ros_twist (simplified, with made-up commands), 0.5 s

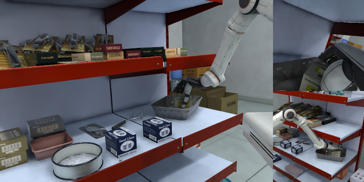R 806 346 87, 30 46 -83, 88 20 43, 136, tips 21 -16 175, 30 148 177, 6 150 177, -18 150 173, -39 143 148. Camera -472 402 390, 97 16 -19, 15 -99 -5

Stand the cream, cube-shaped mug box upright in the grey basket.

twist: {linear: {x: -0.040, y: -0.032, z: 0.085}, angular: {x: 0.10, y: -0.27, z: 0.01}}
gripper: {position: 0.136}
thumb: {thumb_x: 0.000, thumb_y: 0.000, thumb_z: 0.000}
index: {index_x: 0.000, index_y: 0.000, index_z: 0.000}
middle: {middle_x: 0.000, middle_y: 0.000, middle_z: 0.000}
ring: {ring_x: 0.000, ring_y: 0.000, ring_z: 0.000}
little: {little_x: 0.000, little_y: 0.000, little_z: 0.000}
